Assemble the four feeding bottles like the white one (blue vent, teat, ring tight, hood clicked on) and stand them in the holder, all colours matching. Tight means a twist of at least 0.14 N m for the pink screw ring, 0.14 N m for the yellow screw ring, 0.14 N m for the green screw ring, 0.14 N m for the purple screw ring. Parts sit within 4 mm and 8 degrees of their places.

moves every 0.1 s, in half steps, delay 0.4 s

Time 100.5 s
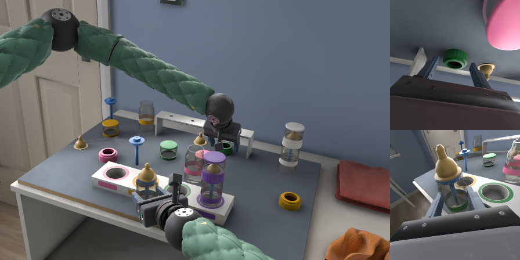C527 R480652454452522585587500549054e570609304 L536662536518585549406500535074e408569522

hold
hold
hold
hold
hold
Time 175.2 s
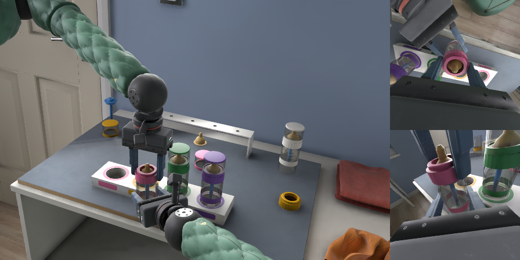C527 R480652454452522585587500549055e570609304 L481638452500600500403500526056e384549524

L500500504500452500500
L498500502500452500500
L496500500500456500500
L496500500500472500500
L496502500
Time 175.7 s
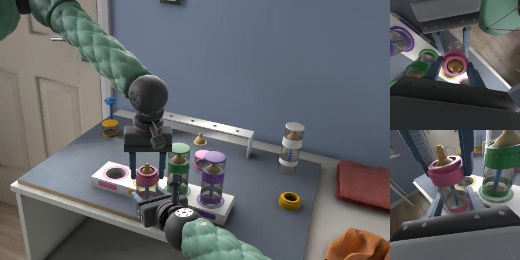C527 R480652454452522585587500549055e570609304 L481639452500600500402500482056e384544522

L496502500500498498504
L496502500500504498500
L498502500500530500500e510512503
L498502500500560500500
L498502500500588500500
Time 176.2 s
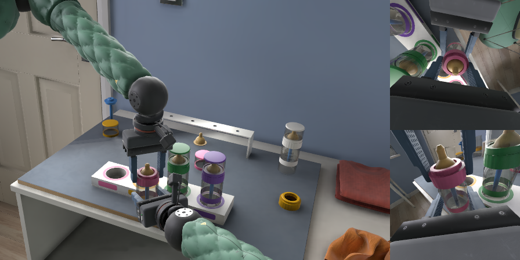C527 R480652454452522585587500549055e570609304 L481640452500600499410499457056e385543521

L498502500500606500500
L498502500500612500500e509544517
L496502500500616500500
L496502500500618500500e507542515
L496502500500616500500
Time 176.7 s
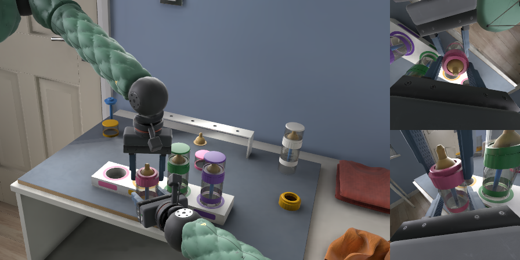C527 R480652454452521585587500549054e570610304 L481640452500600500400500502056e385546523

L496502500500616500500e507540513
L496502500500614502500
L496502500500616502500e507536511
L496502500502618502500
L494502500502616500500
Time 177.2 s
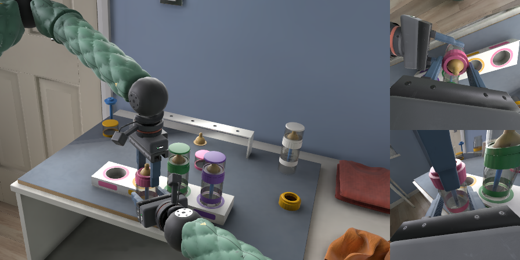C527 R479652454452522585587500549054e570610304 L481640451500600500451500587056e385555527

L494502500500616500500e505534508
L494502502500616500500
L494502502502616500500
L494502502502616500500e506532506
L496502502502616502500
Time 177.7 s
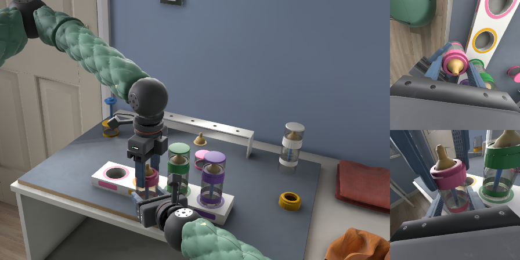C527 R479652454452521585587500549054e570610304 L481641451500600500549500587056e385563529

L496502502502616502500
L496502502502614500500e504530506
L494502502500618500500
L494502504500616500500e500526506
L496502504502618500500
